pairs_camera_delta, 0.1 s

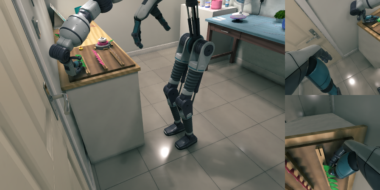R -420 -197 1298, 21 -35 92, -30 87 40, 0, tips 21 49 154, 34 68 155, 9 66 155. L 45 -255 820, 34 70 62, 85 -52 12, 119, tips 22 14 152, 30 -130 154, 6 -130 154. Base. Camera 1398, -7 -83 -56

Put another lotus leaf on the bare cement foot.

R: position x=-1 y=-4 z=-1 rotation rx=+0.1 ry=+0.0 rz=-0.1 grip=+1 thumb thumb_x=+1 thumb_y=+8 thumb_z=-2 index index_x=-1 index_y=-5 index_z=-1 middle middle_x=+0 middle_y=-3 middle_z=-1 | L: position x=+0 y=+0 z=+0
